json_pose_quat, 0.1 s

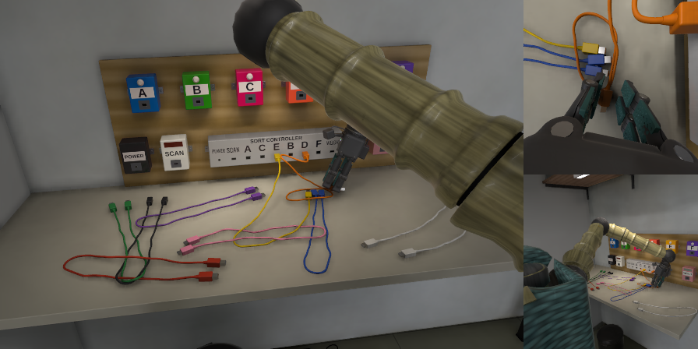R 250 -923 30, 36 9 -93, -13 -98 -14, 31. Base. Camera 386 39 527, 6 -89 -44, -100 -6 -3
{"arm": {"position": [0.250, -0.923, 0.030], "rotation": [0.058, -0.979, 0.075, -0.180], "gripper": 0.031}, "base": [0.000, 0.000, 0.000]}

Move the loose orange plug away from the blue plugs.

{"arm": {"position": [0.250, -0.921, 0.032], "rotation": [0.058, -0.979, 0.075, -0.179]}}
